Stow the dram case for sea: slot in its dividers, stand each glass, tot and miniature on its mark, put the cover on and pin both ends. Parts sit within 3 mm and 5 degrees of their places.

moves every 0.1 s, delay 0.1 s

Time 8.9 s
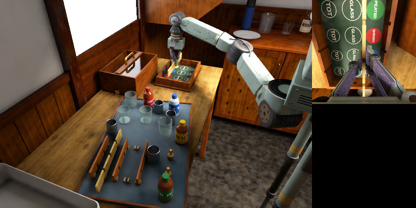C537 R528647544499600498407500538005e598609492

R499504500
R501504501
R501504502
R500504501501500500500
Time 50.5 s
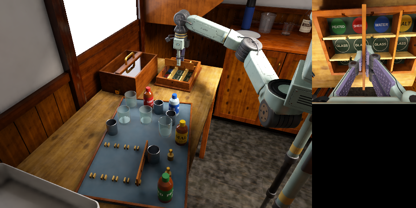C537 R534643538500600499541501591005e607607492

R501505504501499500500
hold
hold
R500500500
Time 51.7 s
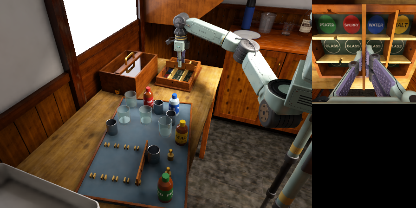C537 R535648541503600499538500593005e605609492

R500504500501500501500
R500505500501500502500
R500505500501500502500
R501506500500500502500
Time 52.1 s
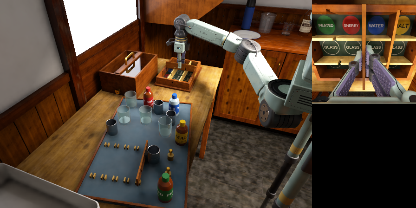C537 R535649541501600500538499593005e607610493

R501506500
R500506500500500501500
R500506500
R500506500
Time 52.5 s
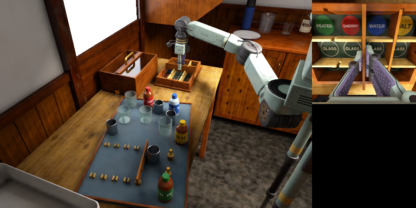C537 R535652541499600501538500593005e609611493

R500506500
R500506500
R500505500
R500506500
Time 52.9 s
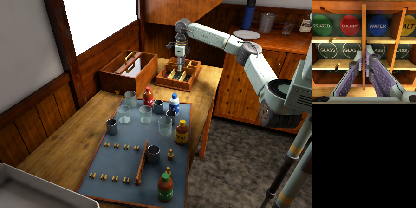C537 R535655541500600501538500593005e610612494

R500506500
R500506500
R500505500
R500505500
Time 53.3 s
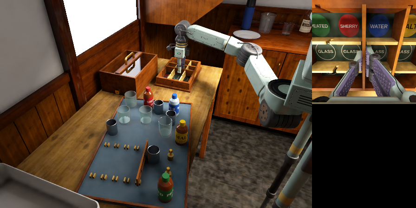C537 R535657541499600501538500593005e610614494

R500504500
hold
hold
R500501500500500500512
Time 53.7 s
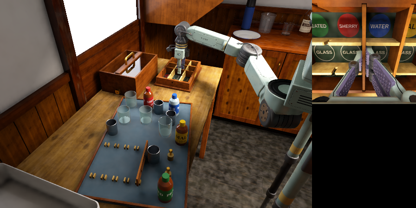C537 R535658541500600500538500593005e611614494

hold
hold
hold
hold
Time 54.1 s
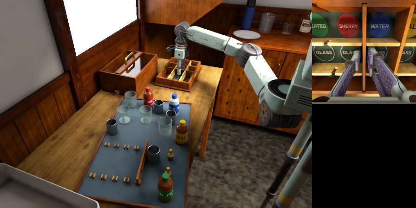C537 R535659541500600500538500593018e611614494

hold
R500497500
R500487500
R500476499
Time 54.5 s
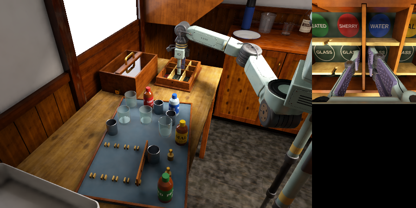C537 R535658541500600500538500593018e611614494

R499465495500498500500
R498461489500496500500
R495466476500491500500
R491478464500486500500e508484495
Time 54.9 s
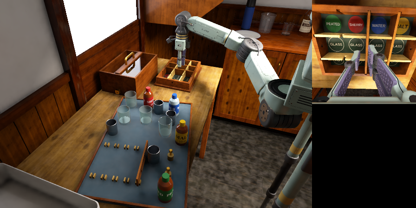C537 R535643538500600501534499594018e609607492

R489487456500482500500e510484495
R489490452500481500500
R489492451499481500500
R489493451499481500500
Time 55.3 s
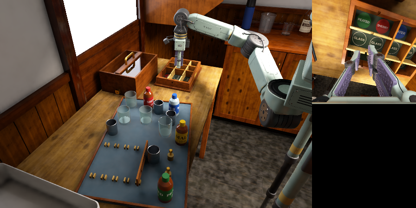C537 R530637519499600501509499600018e612601490

R489493451499480500500
R489492450499480500500
R489492451499481500500
R489493455500482500500
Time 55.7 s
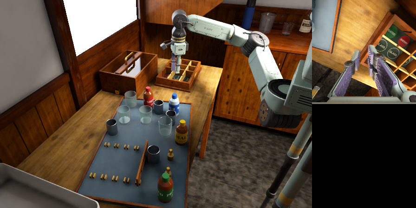C537 R525634498499600501480499598018e612599490

R491494462499485500500
R494496474499490500500
R497498487499495500500
hold
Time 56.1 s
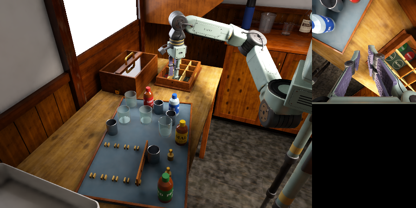C537 R522631484499600501462499592018e609598489

hold
hold
hold
hold
R500500499
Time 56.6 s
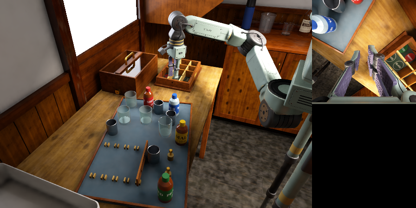C537 R522631483499600500461500592018e608598489

R500500498 B501499500
R500500497 B502497500
R500500496 B503496500
R500500495 B503496500
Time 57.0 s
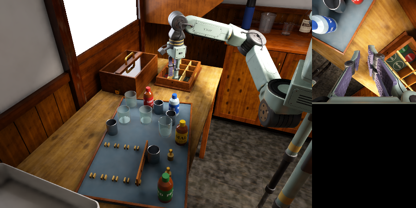C537 R522631483499600500461500592018e608598490

R500500494 B504495500
R500500492 B504494500
R501500492 B505493500
R501500491 B506492500
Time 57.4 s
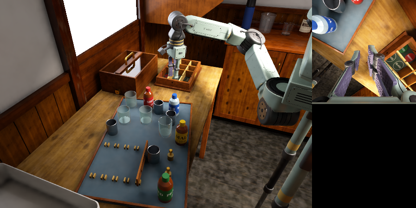C537 R522631483499600500461500592018e608598492

R500500489 B506491500
R500501489 B507491500
R501500487 B507490500
R501499487 B508490500
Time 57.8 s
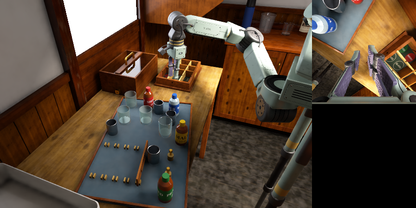C537 R522631483499600500461500592018e608597497

R501500486 B508489500
R501500486 B509488500
R501500486 B509488500
R501500485 B509487500
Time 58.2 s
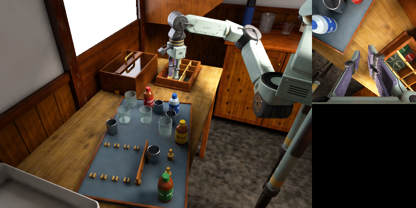C537 R522631483499600500461499592018e607596502

R500500484 B509487500
R501500483 B510486500
R501500483 B510486500
R501500483 B510486500
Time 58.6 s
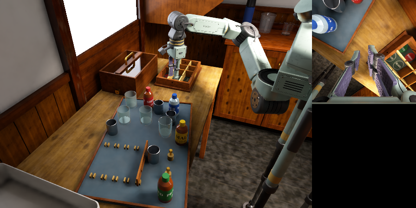C537 R522631483499600500461499592018e606595508

R501499483 B510486500
R501500483 B511486500
R500501483 B510486499
R500500483 B510487499
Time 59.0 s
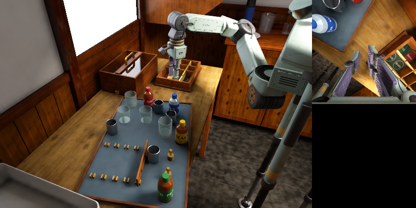C537 R522631484499600500461500592018e604593515

R501499482 B510486500
R501500483 B510486500
R501501484 B510486500
R501500484 B510487500
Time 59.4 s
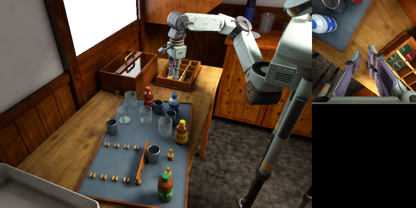C537 R522632484499600500461500592018e602592521

R500499484 B509488500
R501500485 B509488500
R501500486 B509488500
R501500486 B508489500
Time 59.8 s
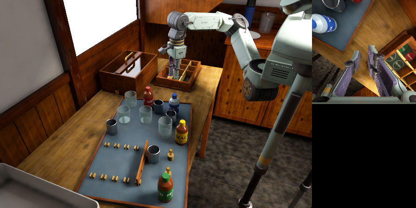C537 R522631484499600500461499592018e600590527

R500500488 B507490500
R501500488 B507490500
R501500489 B507490500
R500500490 B507491500
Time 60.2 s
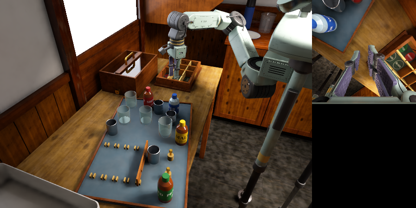C537 R522631484499600500461500592018e597588532

R500500490 B506493500
R500500491 B505494500
R501500493 B504494500
R501500494 B504494500
